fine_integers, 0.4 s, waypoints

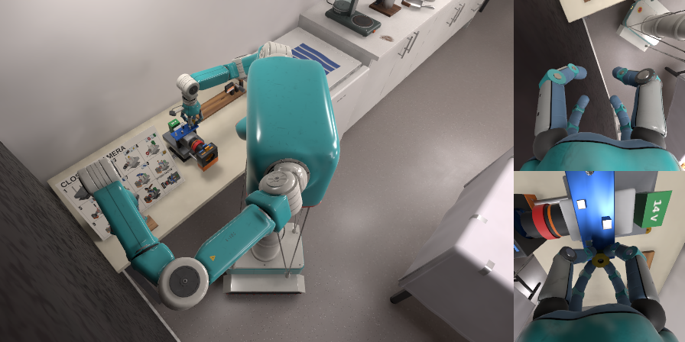R 366 -314 989, 3 -2 -100, -12 -99 2, 19, tips 0 -15 123, 17 0 123, 0 18 123, -15 0 123. L 443 300 1261, 0 0 -100, -29 -96 0, 53, tips 0 33 123, 33 0 123, 0 -33 123, -33 0 123. Base. Camera 137 676 2064, -4 -56 -83, -100 1 4
36615,-31437,98869,31186,-1797,530,1925,0,-1484,12290,1746,0,12290,0,1781,12270,-1527,0,12278,44274,29969,126077,-31052,4677,65,5306,0,3307,12290,3267,0,12284,0,-3338,12316,-3298,0,12278,0,0,0

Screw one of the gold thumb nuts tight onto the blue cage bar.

36536,-31432,98918,31182,-1716,540,2727,0,-1853,12230,2146,0,12232,0,2163,12207,-1878,0,12205,44180,29997,126092,-31054,4679,45,5261,0,3315,12288,3232,0,12291,0,-3330,12322,-3291,0,12284,3,9,-13
